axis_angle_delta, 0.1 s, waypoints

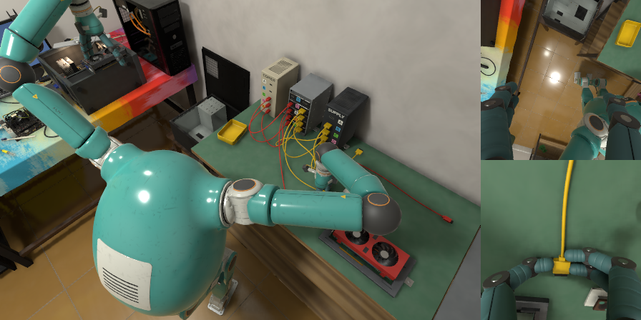R 362 -427 797, -1 -12 -99, 99 -15 1, 16, tips 0 -18 127, 12 13 127, -12 18 130. L 329 389 1221, 0 0 -100, 0 -100 0, 126, tips 0 75 145, 12 -74 147, -12 -74 147. Base. Camera -250 -402 1722, 55 28 -79, 41 -91 -4

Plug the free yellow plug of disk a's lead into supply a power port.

right position: 0.0 0.0 0.2; rotation: -0.54 0.84 -0.04 0.1; gripper: 0.1; thumb: 0.0 1.1 -0.5; index: 0.0 -0.4 -0.1; middle: 0.0 -1.3 -0.5
left position: 0.0 0.0 0.0
base: 0.0 0.0 0.0
